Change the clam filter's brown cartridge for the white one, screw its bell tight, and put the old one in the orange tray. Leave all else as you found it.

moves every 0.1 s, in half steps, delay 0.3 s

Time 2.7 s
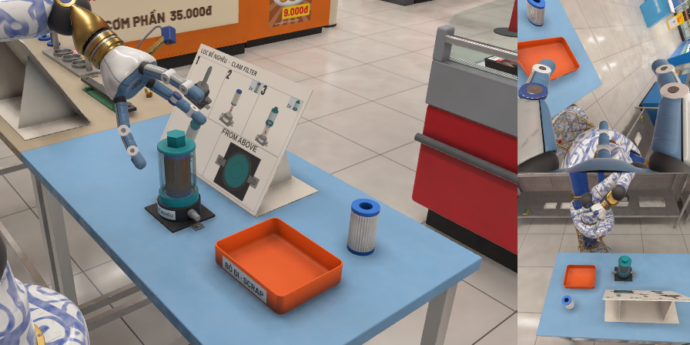C529 R473594457571558461469475408142t500418647i571541647m429541647e357568444

hold
R500494500
R500482500e500482500
R500470500e500468500
R502470499e498466501
R500480500e500478500
R500492500
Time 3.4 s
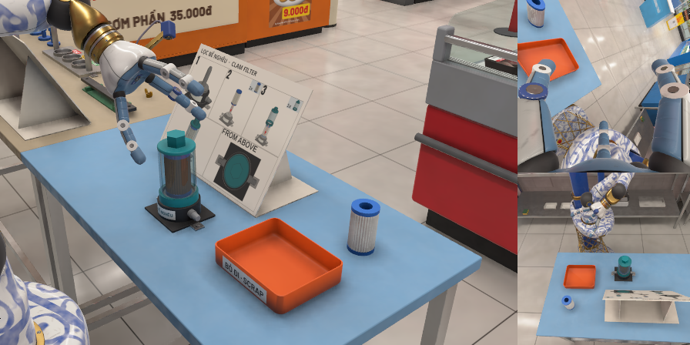C529 R473592457571558461469475408142t500418647i571541647m429541647e357566444

hold
hold
hold
B501503500
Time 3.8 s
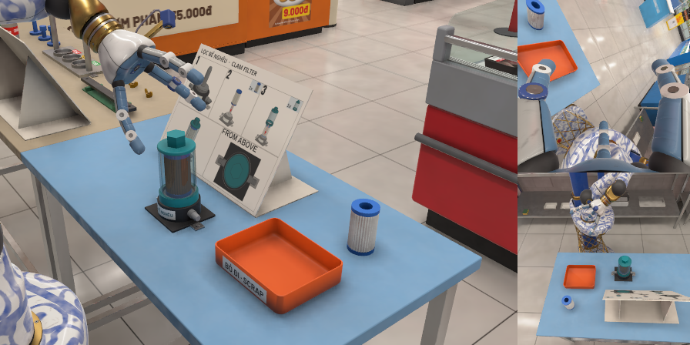C529 R473588457571558461469475408142t500418647i571541647m429541647e357561444

B503512500
B507525500
B510536500
B510539500
B510537499
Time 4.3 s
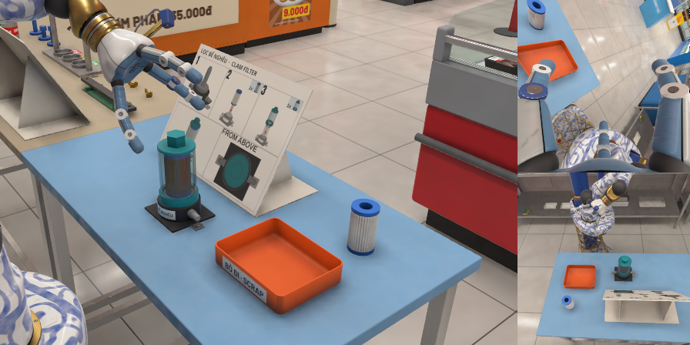C529 R472588458571558461469475408142t500418647i571541647m429541647e355561445

B508530499
B505518500
hold
hold
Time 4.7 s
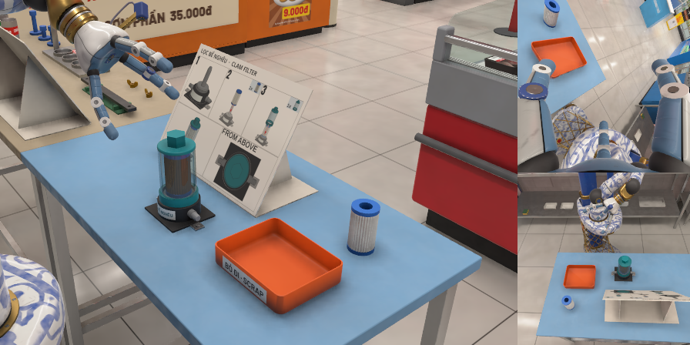C529 R460588468571558461469475408142t500418647i571541647m429541647e343561457

hold
hold
hold
hold
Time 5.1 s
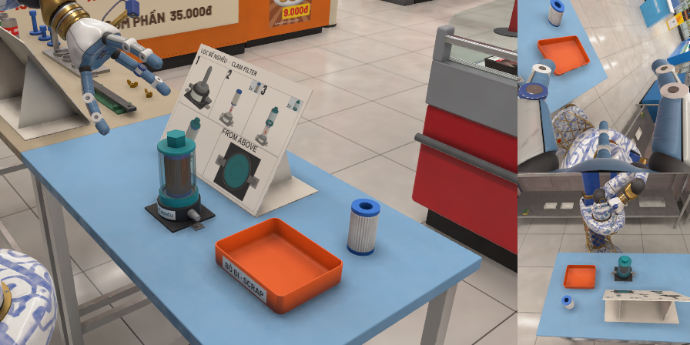C529 R456588473571558460469475408142t500418647i571541647m429541647e340561460

R500498500
R498492504503498500500
R495480509508496501500e499480477
R489466515517492502500e504464461
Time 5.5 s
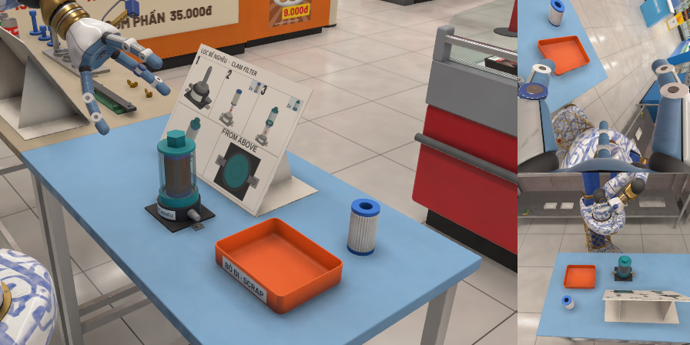C529 R456588473571558460469475408142t500418647i571541647m429541647e340561460

R488452517522490505500e507452445
R488442517526488507500e516442435
R493434516530488509500e524436423
R497432513536488512500e541430414
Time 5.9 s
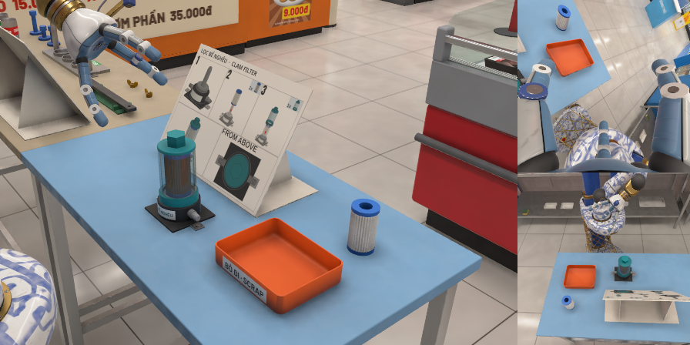C529 R455583475572561467473481406142t500418647i571541647m429541647e340557455

R506434511538488518500e557428409
R516440510539490522500e578430409
R527454514539492528500e596436415
R538472523538494533500e615444429
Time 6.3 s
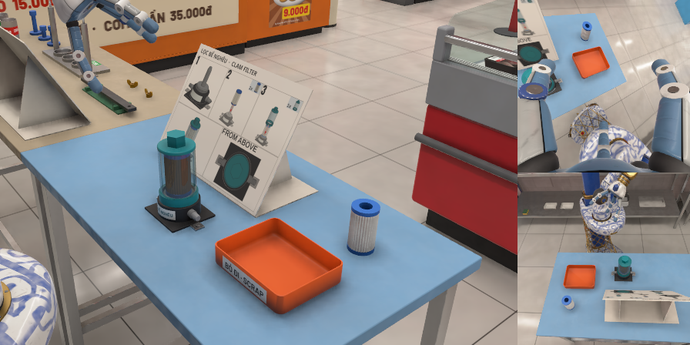C529 R452570480569571489482503402142t500418647i571541647m429541647e346543439

R547494531531496537500e630456450
R553518542523498541500e639470476
R555542554516500541500e639482502
R552562566507500540500
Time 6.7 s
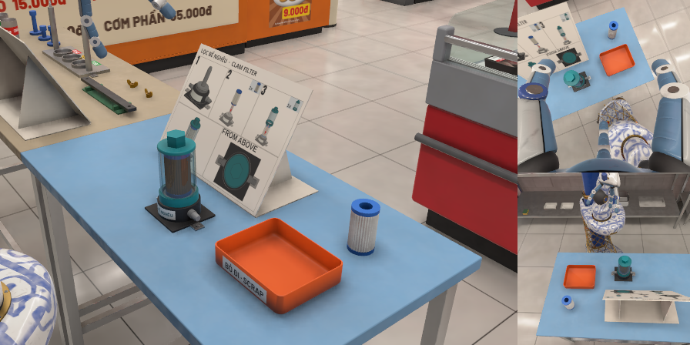C529 R457559484552583517485528405142t500418647i571541647m429541647e367529421

R543582574498502535500
R530596577491504530500e601522569
R517600577488504526500e577532584
R501602577484502518500e557538588
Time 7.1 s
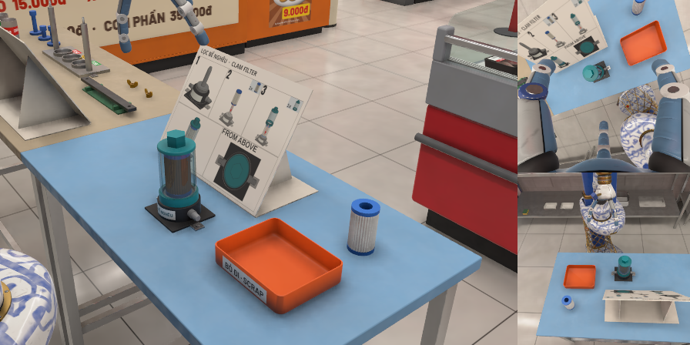C529 R466566494528592527476534409142t500418647i571541647m429541647e398525421

R495598566483502514500e540538583
R487590557482502510500e527538579
R485576548484500506500e514536567
R485562538486500501500e506532555
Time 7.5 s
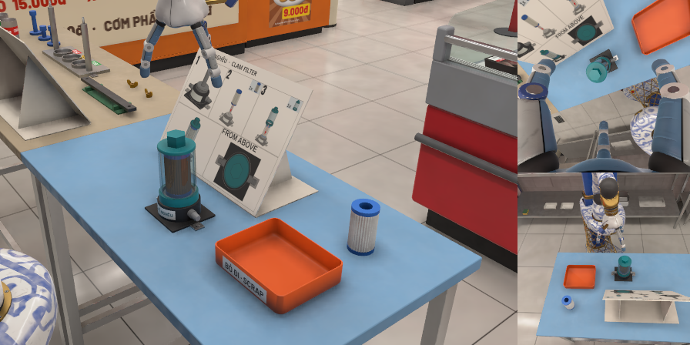C529 R471590512505599516467517407142t500418647i571541647m429541647e417532439

R488546526490500500500e499522540
R490530516494500499500e496514524
R495514507
R498502501
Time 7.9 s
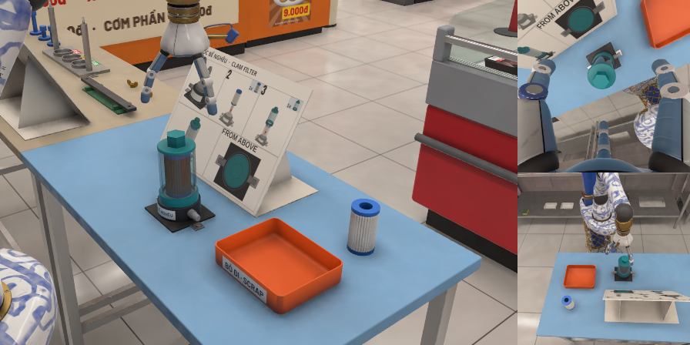C529 R468608523500600503466503406142t500418647i571541647m429541647e422540455

hold
hold
hold
R496526498t500505500i495497500m505497500
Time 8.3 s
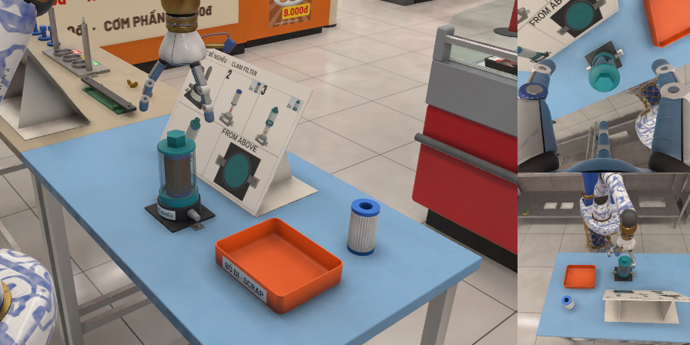C529 R467612525500600500465500406142t500418647i571541647m429541647e421542458

R490552498t500511500i491495500m509495500
R489560496t500512500i490494500m510494500
R489558496t500510500i491495500m509495500
R489556496t500507500i491495500m509495500
R490550498t500505500i491495500m509495500
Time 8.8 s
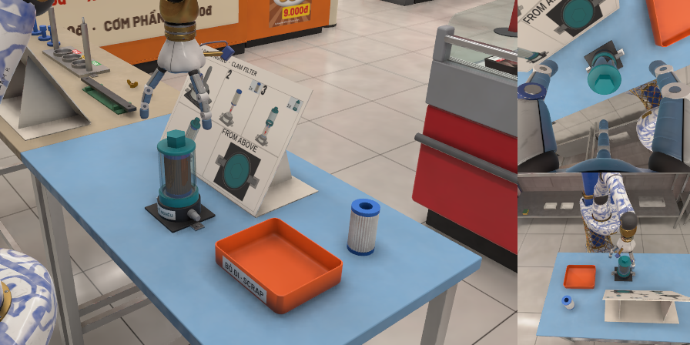C529 R466617525500600500465500406136t500423647i566538647m434538647e421542458

R492540496t500505500i491495500m509495500
R492534496t500506500i491495500m509495500
R493528498t500507500i497498500m503498500
R494522499t500508500i496498500m504498500
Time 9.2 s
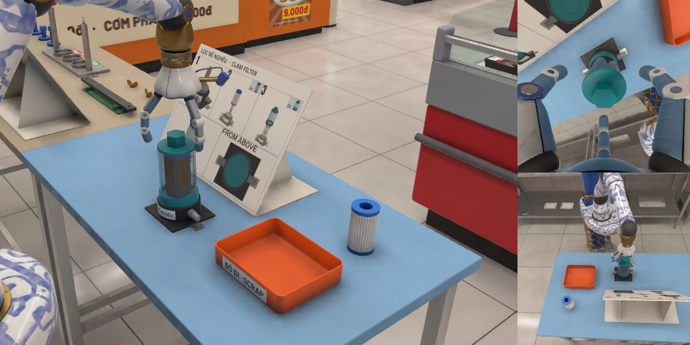C529 R464628524500600500465500406114t500434647i556532647m444532647e421543459

R497514500t500508500i497498500m503498500
Rt500499500i494497500m506497500
Rt500509499i482490497m518490497
Rt500501500i497498500m503498500
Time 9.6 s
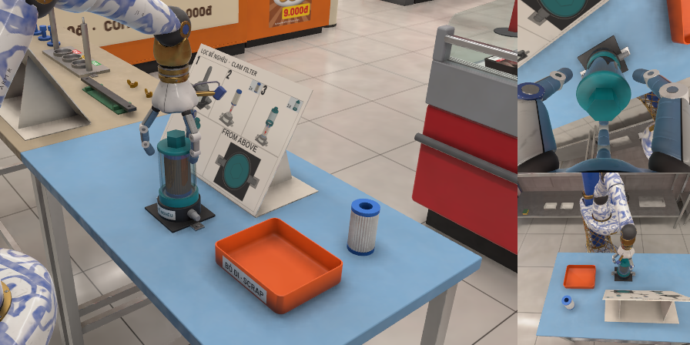C529 R462636524500600500465500406095t500443647i548528647m452528647e421543460

Rt500506500i497498500m500499500
Rt500508500i501501500m499501500
Rt500512500
Rt500501500i497498500m504498500
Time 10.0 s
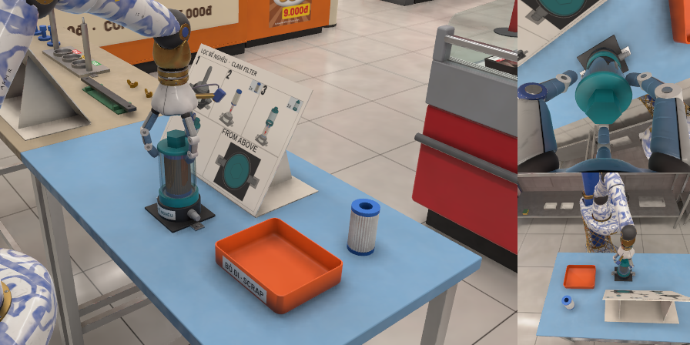C529 R462637524500600500465500406077t500450647i538522646m460523646e421543461

Rt500507498i484491497m516490497
Rt500518495i471483491m530482491
Rt500527492i464480485m537479485
Rt500526492
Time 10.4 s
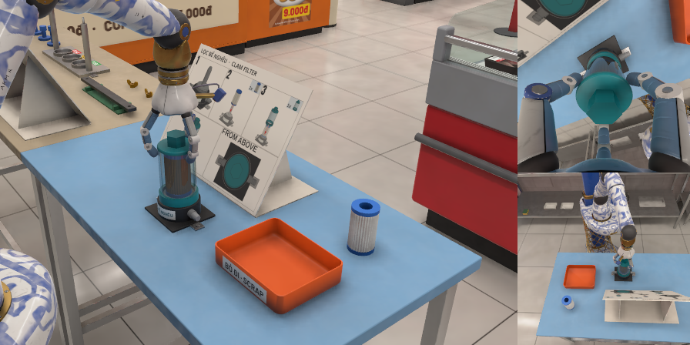C529 R462637524500600500465500406075t500456647i539523646m460524647e421543461

hold
R500498500
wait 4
R500496500
hold
hold
R500496500500478500500
R498496501500450500500
R498496501500424500500
